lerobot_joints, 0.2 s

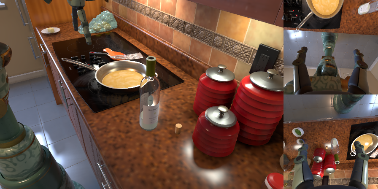R joints 2 129 15 104 -49 93 110, 293 -310 422, 0 0 -100, 0 100 0, 83, tips 0 -49 96, 0 49 97. L joints 141 10 -109 73 -42 97 -32, 358 -12 467, 0 0 -100, 0 -100 0, 83, tips 0 50 96, 0 -49 97. Torso joints 538. Camera 176 -777 586, 42 69 -59, 86 -51 1
{"right_j1.pos": 2.1, "right_j2.pos": 128.7, "right_j3.pos": 14.9, "right_j4.pos": 103.8, "right_j5.pos": -48.8, "right_j6.pos": 93.3, "right_j7.pos": 110.1, "right_grip.pos": 100, "right_thumb_x.pos": 0.0, "right_thumb_y.pos": -49.5, "right_thumb_z.pos": 96.5, "right_index_x.pos": 0.0, "right_index_y.pos": 49.0, "right_index_z.pos": 96.9, "left_j1.pos": 140.5, "left_j2.pos": 9.7, "left_j3.pos": -109.2, "left_j4.pos": 73.0, "left_j5.pos": -41.6, "left_j6.pos": 97.3, "left_j7.pos": -32.0, "left_grip.pos": 100, "left_thumb_x.pos": 0.0, "left_thumb_y.pos": 49.7, "left_thumb_z.pos": 96.4, "left_index_x.pos": 0.0, "left_index_y.pos": -49.3, "left_index_z.pos": 96.7, "t1.pos": 538.2}

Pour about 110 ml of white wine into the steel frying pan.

{"right_j1.pos": 2.1, "right_j2.pos": 127.5, "right_j3.pos": 14.1, "right_j4.pos": 103.5, "right_j5.pos": -48.1, "right_j6.pos": 92.5, "right_j7.pos": 111.4, "right_grip.pos": 100, "right_thumb_x.pos": 0.0, "right_thumb_y.pos": -49.5, "right_thumb_z.pos": 96.5, "right_index_x.pos": 0.0, "right_index_y.pos": 49.0, "right_index_z.pos": 96.9, "left_j1.pos": 140.5, "left_j2.pos": 9.7, "left_j3.pos": -109.2, "left_j4.pos": 73.0, "left_j5.pos": -41.6, "left_j6.pos": 97.3, "left_j7.pos": -32.0, "left_grip.pos": 100, "left_thumb_x.pos": 0.0, "left_thumb_y.pos": 49.7, "left_thumb_z.pos": 96.4, "left_index_x.pos": 0.0, "left_index_y.pos": -49.3, "left_index_z.pos": 96.7, "t1.pos": 538.2}
